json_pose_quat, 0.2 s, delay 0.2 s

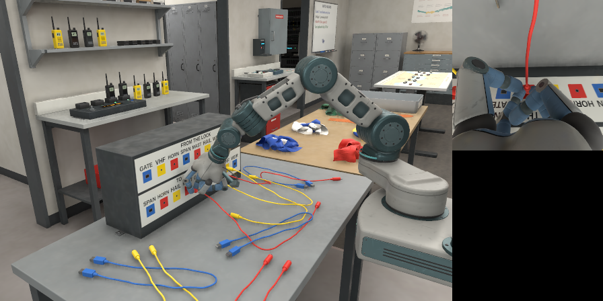R 680 136 78, 54 -1 -84, 62 69 38, 23, tips 0 -25 127, -23 0 99, 0 17 155, -18 0 156. Base. Camera -8 963 571, 54 -78 -31, -83 -56 -2
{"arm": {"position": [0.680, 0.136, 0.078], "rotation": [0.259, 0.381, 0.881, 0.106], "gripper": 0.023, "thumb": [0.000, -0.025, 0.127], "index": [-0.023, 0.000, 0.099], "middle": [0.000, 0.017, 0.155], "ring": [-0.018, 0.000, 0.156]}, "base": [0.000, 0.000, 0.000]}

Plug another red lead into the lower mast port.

{"arm": {"position": [0.680, 0.136, 0.077], "rotation": [0.261, 0.382, 0.880, 0.107], "gripper": 0.007, "index": [-0.023, 0.000, 0.098], "middle": [0.000, -0.002, 0.144], "ring": [0.001, 0.000, 0.145]}}
